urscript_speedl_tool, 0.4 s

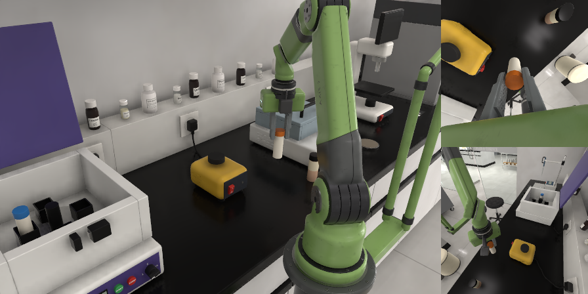R 164 463 932, 0 100 0, 100 0 10, 28. Camera 654, 0 47 88, 100 0 0

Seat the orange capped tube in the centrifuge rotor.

speedl(in_tool([-0.021, -0.201, -0.120, 0.00, -0.01, -0.50]), a=5)
rq_move(200)
